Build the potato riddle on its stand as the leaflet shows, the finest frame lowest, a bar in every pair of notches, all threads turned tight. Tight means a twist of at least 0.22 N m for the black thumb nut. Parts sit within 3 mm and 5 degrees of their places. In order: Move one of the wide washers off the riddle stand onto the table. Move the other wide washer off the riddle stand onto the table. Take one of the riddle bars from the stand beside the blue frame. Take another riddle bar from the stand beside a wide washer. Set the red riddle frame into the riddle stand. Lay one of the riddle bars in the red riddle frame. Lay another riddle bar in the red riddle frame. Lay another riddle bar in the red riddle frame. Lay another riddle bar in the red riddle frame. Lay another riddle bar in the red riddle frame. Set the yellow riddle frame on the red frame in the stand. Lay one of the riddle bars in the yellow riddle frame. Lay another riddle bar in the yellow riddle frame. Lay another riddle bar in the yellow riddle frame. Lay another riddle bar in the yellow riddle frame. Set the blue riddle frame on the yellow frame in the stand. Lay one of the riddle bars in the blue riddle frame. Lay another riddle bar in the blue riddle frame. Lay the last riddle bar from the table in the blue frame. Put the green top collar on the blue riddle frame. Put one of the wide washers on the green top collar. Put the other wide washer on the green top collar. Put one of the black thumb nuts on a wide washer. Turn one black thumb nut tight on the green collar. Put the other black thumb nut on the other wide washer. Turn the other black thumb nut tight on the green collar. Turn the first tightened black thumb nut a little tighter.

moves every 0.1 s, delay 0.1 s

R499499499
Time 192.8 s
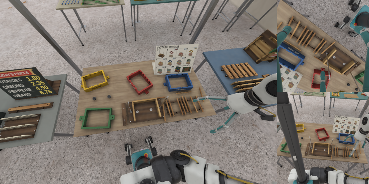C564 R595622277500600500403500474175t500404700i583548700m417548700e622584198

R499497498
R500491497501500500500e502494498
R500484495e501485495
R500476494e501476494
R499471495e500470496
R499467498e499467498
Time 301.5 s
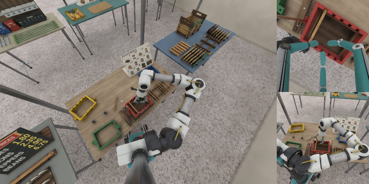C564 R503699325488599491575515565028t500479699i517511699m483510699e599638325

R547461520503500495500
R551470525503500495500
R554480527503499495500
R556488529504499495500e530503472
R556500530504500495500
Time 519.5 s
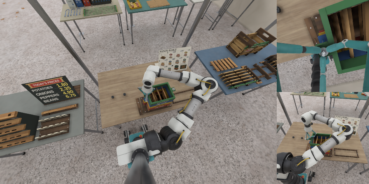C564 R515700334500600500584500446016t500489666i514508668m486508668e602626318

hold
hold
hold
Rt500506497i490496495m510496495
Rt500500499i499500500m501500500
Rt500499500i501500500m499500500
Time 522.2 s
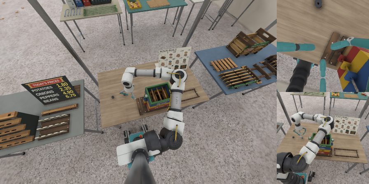C564 R473718344501600499598499522040t500474667i523513668m477514668e557633339

R443535512501464501500e445527508
R443536512500465501500e446527504
R443536512500466501500e445530501
R443536512501467501500e445531497
R443536512501469501500e444533493
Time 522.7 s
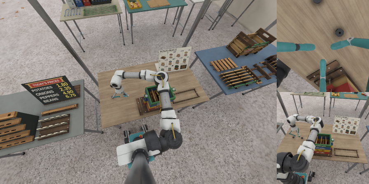C564 R449734349501600499573500569040t500474667i523513668m477514668e532645341

R443536512501472501500e442532488
R446534511501476501500
R451533510501480501500
R463530508501486501500
R478528505501491501500
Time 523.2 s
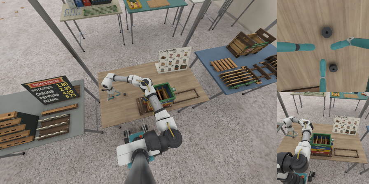C564 R425750355501600499541501591040t500474667i523513668m477514668e508658334

R490521502
R497512500
hold
hold
hold
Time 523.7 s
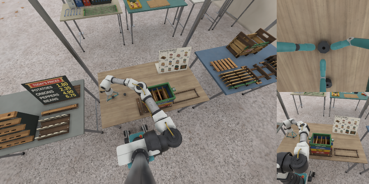C564 R422758356500600500536500593040t500474667i523513668m477514668e505662332

R499505501
R499511502501500500500
R499516502
R499517501
R499515499
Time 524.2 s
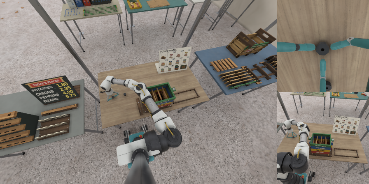C564 R421762357500600500536500593040t500474667i523513668m477514668e504665331

R500511498
hold
hold
hold
R499500499t500502500i497499500m502499500
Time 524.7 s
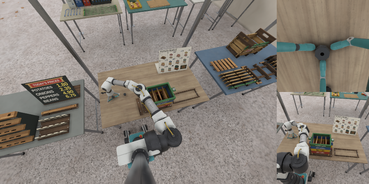C564 R421765357500600500536500593040t500474667i523513668m477514668e503667331

Rt500504500i495498500m504497500
Rt500504500m504497500
Rt500504500i496497500m504497500
Rt500504500i496497500m504498500
Rt500499500i499500500m501500500
Rt500502499i497498498m504498498
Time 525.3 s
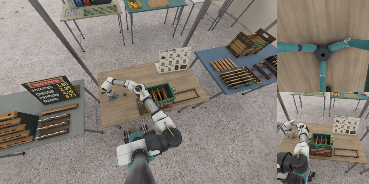C564 R421766357500600501536500593030t500479668i518510668m481511668e503667331

R500499499t500506497i493496496m507496496
Rt500509495i490495494m510494494
Rt500508496
Ri491495496
Rt500506497
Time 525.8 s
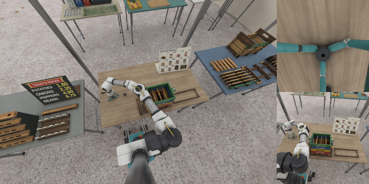C564 R421766357500600500536500593027t500480666i517510666m482510667e503667331

hold
hold
R500487499500499500500
R502475498
R512463496500496500500
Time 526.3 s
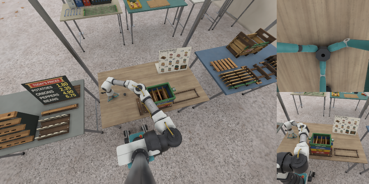C564 R422762357500600501535500594027t500480666i517509667m482510667e504665332

R526459493500492500500
R539458491500488500500
R547459490500486500500
R551459489499484499500
R552460488499482499500
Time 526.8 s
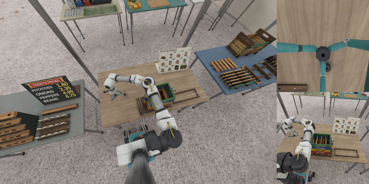C564 R438745354499600501519499598027t500480666i517509667m482510667e524652340

R552460488499480499500
R552460488499478499500
R552460488499477499500e551476501
R551460488499477499500i491497496e551477498
R551460488499477499500e550479495
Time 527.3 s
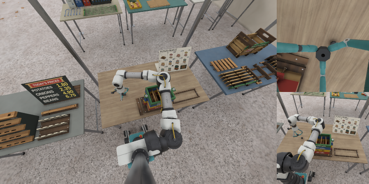C564 R460727349499600501486499599027t500480666i517510667m482510667e549640341

R551460488499477499500e552482492
R551460488499476499500
R551461487499476499500
R551461488500477498500
R551460488500478498500
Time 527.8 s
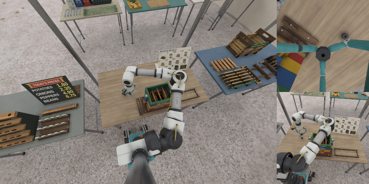C564 R483711344499600501452499588027t500480666i516510667m482510667e572633337

R551460488499479499500
R551460488499480499500e551490476
R550461488499482499500
R549461488500484499500
R545464489500487499500
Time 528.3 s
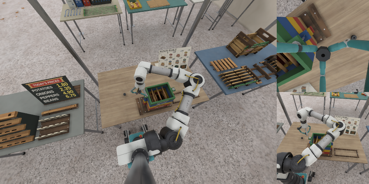C564 R505694339499600500428499570027t500480666i516510667m482510667e593629326

R540470491500489499500
R527486493499493499500
R514500496499496499500
R504507498499498499500
hold
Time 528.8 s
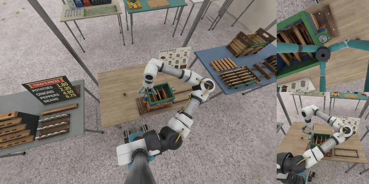C564 R516688337499600500421500561027t500480666i516510667m482510667e602630320

hold
R499499498
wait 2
R498499498501499499500
R497500497
R497500497500498500500
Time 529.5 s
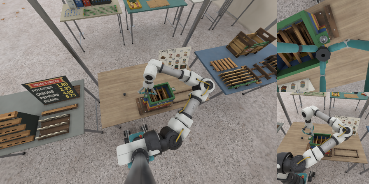C564 R516689337500600500420500561027t500480666i516510667m482510667e601630321

R498500498
hold
R499499499
hold
R499500497
R498504492
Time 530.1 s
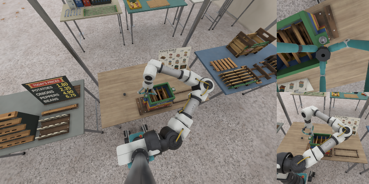C564 R516689337500600500420500560027t500480666i516510667m482510667e602631321

R498508486
R497510487
R498510492
R499508497e504501497
R499506499e505501497
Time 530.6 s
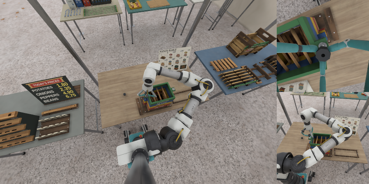C564 R515693333500600500420500560027t500480666i516510667m482510667e602632321

R499504498
R499503498
R499504498
R499504499t500505498i492495496m510495495
hold
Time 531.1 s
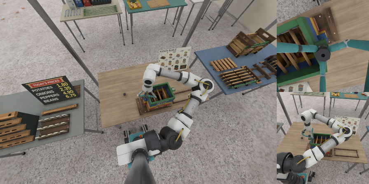C564 R515696333500600500420500560027t500480666i516510667m482510667e602632321

hold
hold
R499501499t500507497i489495495m511493494
R499504499t500510495i487494493m514492492
R499506499
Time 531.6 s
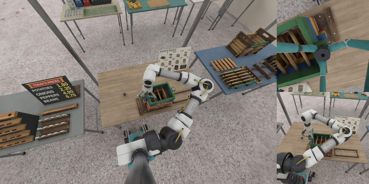C564 R515697333500600500420500560027t500480666i517509666m482510666e602633321

R498506499501501500500i487494493
R498504499501506500500
R498501500500515500500
R498501500500534500500
R498501500500552500500e503497497
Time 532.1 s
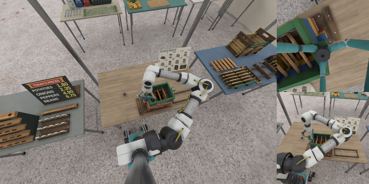C564 R515698334500600500431500572026t500480666i517509666m483510666e602633321

R498501499500565500500
R498501499500570500500e503494496
R499501499500571500500
R499500499500571500500
R499501499500571500500e503495496
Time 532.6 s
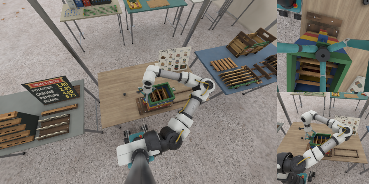C564 R515698333500600500525500597026t500481665i517509666m483510666e602630320

R499501499500571500500
R499500499500571500500e503492495
R499500499500571500500i486496494m513491493
R499500499500571500500
R499501498500571500500e502495496
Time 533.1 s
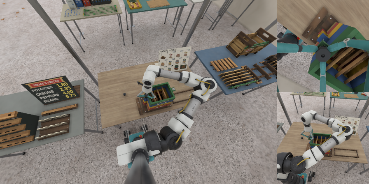C564 R515698334500600500597500524026t500481665i516510666m482510666e602627319

R499500498500571500500
R499500498500571500500
R499500498500571500500e502493495
R498500498500571500500
R498500497501571499500
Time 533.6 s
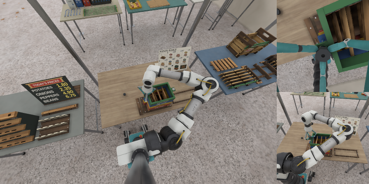C564 R515698333500600500567500426026t500481665i517510666m483510666e602623317

R498500498500571499500e501492496
R498500498500571500500
R498500498500571500500
R497500498500571500500e501491495
R497500498500571499500
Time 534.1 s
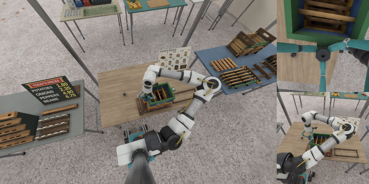C564 R515698333499600500467500406026t500481665i517509666m483510666e602619316

R497500498500571499500
R497500498500571499500e500491496
R497500499500570500500
R497500499500567500500
R497500499500547500500
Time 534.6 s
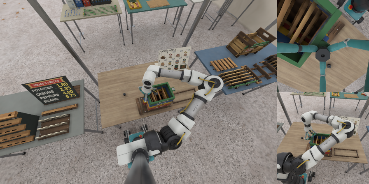C564 R515699333500600500402500483026t500480666i517509666m482510666e601615315

hold
hold
R498500499500502499500
hold
hold
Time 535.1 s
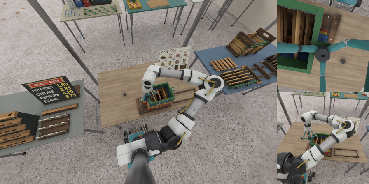C564 R515699333500600500400500504026t500480666i516509666m482510666e600614314

R498499499500501500500t500508497i489497496m510493496
R498498499500502500500t500503499i496499499m504498499
R498498499500498500500t500499500i500500501m500500501e502499497
R498498499500489500500i501501500m499501500
R498499499500468500500t500499499i501501499m499501499
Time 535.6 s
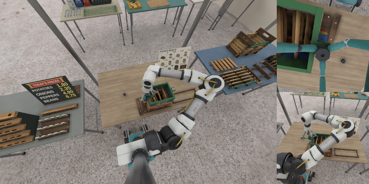C564 R515698333500600500400500501030t500478666i518509667m481510667e601613314

R498499499500447500500t500499499i502501499m499501499
R499499500500433499500t500499499m498501499e504513504
R499499499500428499500t500498500i501501500
R499499499500428500500t500499500m499501500e505511502
R499499499500428500500
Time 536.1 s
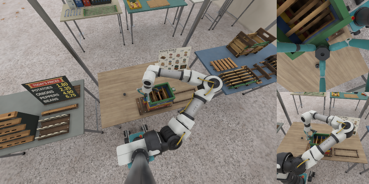C564 R515698333500600500440500420035t500475666i520511666m479511666e601618316

R500499499500428500500i502501501
R500498498501427500500t500500501m500500501e505512501
R499499499500427500500i502500500
R499499499500427500500m500501501
R499499499500427500500t500499501i501501501m499501501e504512502
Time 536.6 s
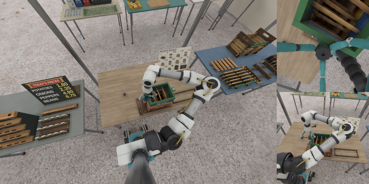C564 R515698333500600500545500411037t500475666i522512667m479512667e602622317

R499499499500427500500
R500499498500428500500e504508500
R499499498500428500500
R499499499500428500500
R499499499500427500500e504510501
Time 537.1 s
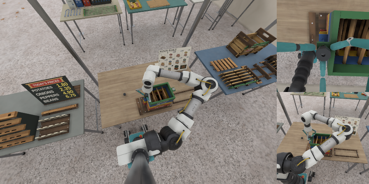C564 R515698333500600500600500500038t500475667i523513668m478513667e602626319

R499499499500427500500
R499499498500427500500
R499499498500428500500e504508500
R499499499500428500500
R499499499500427500500
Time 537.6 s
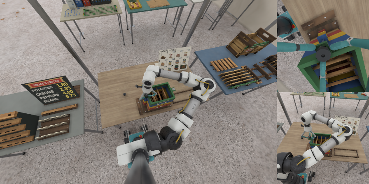C564 R515698333500600500545500589038t500475667i523513668m478513667e602629320

R499499499500427500500e503508500
R499499499500427500500
R499498499500428500500
R499499498500428500500e503508500
R500499499500432500500
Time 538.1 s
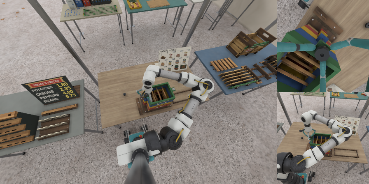C564 R515698333500600500440500580038t500475667i523513668m478513667e602633321

R499499499500452500500
R499499498500475500500
hold
hold
hold
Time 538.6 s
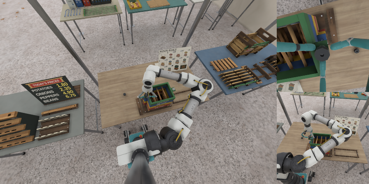C564 R515698333500600500412500547038t500475667i523513668m478513667e603634321

R499498499501499499500t500502500i497499500m502499500
Rt500505500i496497500m504498500
R499499499500502500500i496497500m504498500
R499499498500511500500t500501500i496497500m504498500
R499499499500532500500t500499500i495498500m500499500
R499499498500553500500t500501500i499500500m500499500e503495496
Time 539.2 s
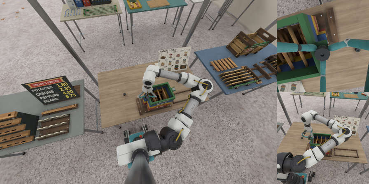C564 R515698333500600500419500559030t500477668i517509668m482511668e602633321

R499499498500567500500t500506497i495498497m505496497
R500499498500571500500t500511495i491495494m511493494
R499499499500572500500t500513493i486492492m516490491e503495496
R499499499500572500500m515490492
R499498498501573500500m513490492
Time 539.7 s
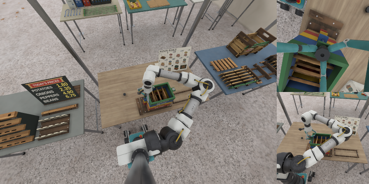C564 R515698333500600500511500599026t500480666i516509667m483512667e602630320

R499498498501573500500i488492493e504493495
R499498498501573500500
R498498498500573500500
R498498498500573500500e501493496
R498498498500573500500
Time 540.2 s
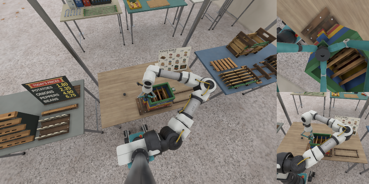C564 R515698333500600500594500534026t500480666i516510667m483512667e602628319

R498498498501572500500
R498498498501572500500e502492495
R498498498500572500500
R497498498500573500500
R497498498500573500500e501493496
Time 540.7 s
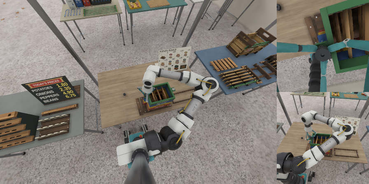C564 R515698333500600500573500432026t500480666i516509667m483512666e602624317

R497497499500573499500
R497497499500573499500m512489493e501489495
R497498499500573500500
R498497499501573500500
R498498499500572500500e500492495
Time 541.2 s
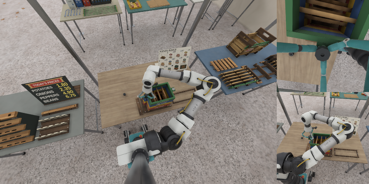C564 R515698333500600500471500404026t500480666i516509667m484511667e601620316

R498498499500572499500
R498497499500573500500
R498497499500573500500e501491494
R499497499500569500500
R499497499500548500500
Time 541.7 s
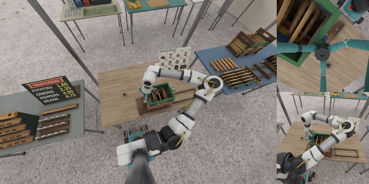C564 R515698333500600500402500482026t500479666i516509667m483511667e601615314

R499498499500525500500m511489492
Rt500509496i489494494m509490494
Rt500508497i491496495m507491495
hold
Rt500506497i494497496m506494496
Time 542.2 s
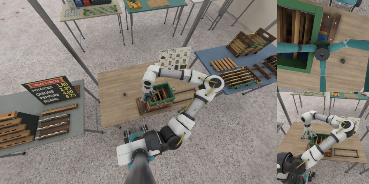C564 R515698333500600500400500504027t500479667i516509667m482510667e601614314

R499498499500501500500t500502499i498498499m503498499
Rt500499500i501500500m501500500
R499498499500497500500t500499500m500501500
R499498499500489500500t500499500i501501500m499501500
R500499499500468500500t500498499i502501499m498501499e503505500
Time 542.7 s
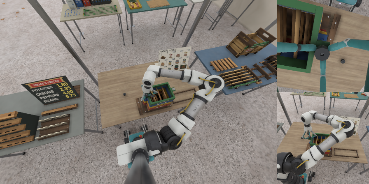C564 R515698333500600500400500500031t500477667i518510667m481511668e601614314

R500499499500448500500t500497499i503502499m497501499
R499499499500434500500
R499499499501429500500t500500501
R499499499501427500500i502501501e503513503
R499499498501427500500m499501501
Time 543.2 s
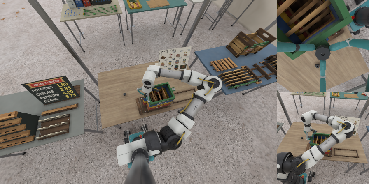C564 R515698333500600500440500420037t500475667i521512667m479512667e602619316

R499498498500427499500e503509502
R499499498500428499500t500499500
R499499499500428500500
R499499499500428500500e504511502
R500499499500427500500
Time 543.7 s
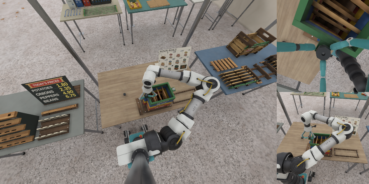C564 R515698333500600500545500411039t500474668i522513667m478513668e602623317

R499498499500427500500e503508501
R499499498500427500500
R499499499500428500500
R500499498500428500500e504509500
R499499499500428500500
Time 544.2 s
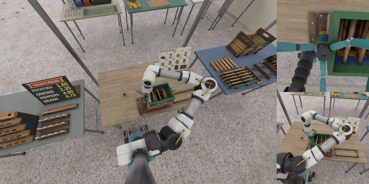C564 R515698333500600500600500500039t500474668i522513667m478513668e602626319

R499498499500427500500
R499499499500427500500e503510501
R499499499500427500500
R499499498500427500500e504508500
R499499498500427500500
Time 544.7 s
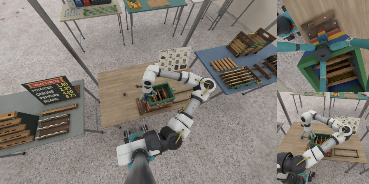C564 R515698333500600500544500590039t500474668i522513667m478513668e602630320

R499499499500428500500
R499499499500428500500e504509500
R499499499500428500500
R500499498500427500500e502506499
R499499498500431500500
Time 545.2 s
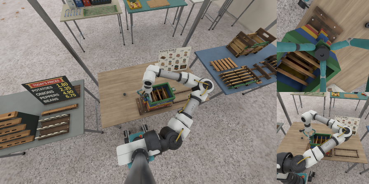C564 R515698333500600500440500580039t500474668i522513667m478513668e603633321

R499499499500452500500
R499499499500476500500
hold
hold
hold
